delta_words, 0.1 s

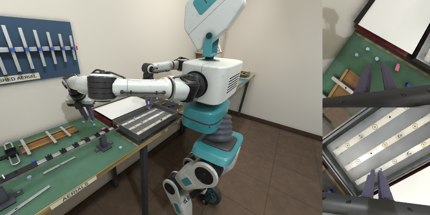R -72 433 933, 1 100 0, -98 1 -18, 10. L -401 435 759, -1 93 37, 100 1 1, 26. Base. Camera 1306, 1 42 91, 100 -3 0

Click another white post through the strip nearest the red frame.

R left 14 down 22 near 5 tipleft 1 close 10 L right 0 tipaway 0 B500500500
